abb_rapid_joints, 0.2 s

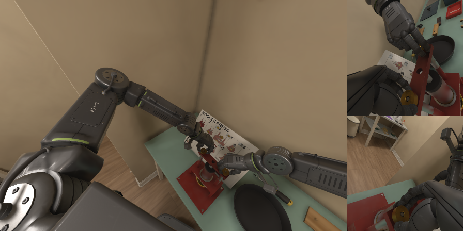R joints 95 50 -121 119 101 -31 -34, 390 -94 285, -1 0 -100, 1 100 0, 21, tips 10 22 104, 22 56 105, 7 57 105, -8 34 49, -18 33 44. L joints 97 32 -123 110 76 -24 15, 448 17 285, -1 1 -100, -33 94 1, 20, tips 14 -23 104, 20 -56 105, 3 -55 104, -8 -34 49, -18 -34 44. Torso joints 930. Base. Camera 130 33 804, 65 29 -70, 41 -91 0
T_ROB_R: MoveAbsJ [94.5,49.8,-121.0,119.1,100.7,-30.8,-34.2], vmax, fine, tool0;
T_ROB_R: g_MoveTo 21.2;
T_ROB_R: Set_thumb [10.4,22.3,103.9];
T_ROB_R: Set_index [22.3,55.5,105.1];
T_ROB_R: Set_middle [7.3,56.7,105.3];
T_ROB_R: Set_ring [-8.1,33.6,49.0];
T_ROB_R: Set_little [-17.9,33.3,44.2];
T_ROB_L: MoveAbsJ [97.3,32.0,-123.1,110.4,75.8,-24.4,14.5], vmax, fine, tool0;
T_ROB_L: g_MoveTo 20.4;
T_ROB_L: Set_thumb [14.5,-22.7,104.1];
T_ROB_L: Set_index [20.5,-56.3,105.2];
T_ROB_L: Set_middle [3.1,-55.2,104.4];
T_ROB_L: Set_ring [-8.4,-34.0,48.8];
T_ROB_L: Set_little [-18.1,-33.8,43.9];
Set_torso [930.5];
Set_base [0.0,0.0,0.0];

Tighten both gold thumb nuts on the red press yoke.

T_ROB_R: MoveAbsJ [94.9,51.9,-122.3,124.4,77.8,-27.8,-2.8], vmax, fine, tool0;
T_ROB_R: g_MoveTo 4.6;
T_ROB_R: Set_thumb [18.5,57.1,87.0];
T_ROB_R: Set_index [17.9,37.5,98.1];
T_ROB_R: Set_middle [4.0,37.4,96.1];
T_ROB_R: Set_ring [-8.1,34.7,47.3];
T_ROB_R: Set_little [-17.9,34.4,43.4];
T_ROB_L: MoveAbsJ [94.0,32.6,-118.6,105.2,101.3,-28.0,-22.7], vmax, fine, tool0;
T_ROB_L: g_MoveTo 5.4;
T_ROB_L: Set_thumb [16.7,-57.1,87.8];
T_ROB_L: Set_index [17.5,-36.9,98.0];
T_ROB_L: Set_middle [4.4,-39.6,97.3];
T_ROB_L: Set_ring [-8.4,-34.9,48.0];
T_ROB_L: Set_little [-17.7,-34.1,42.9];
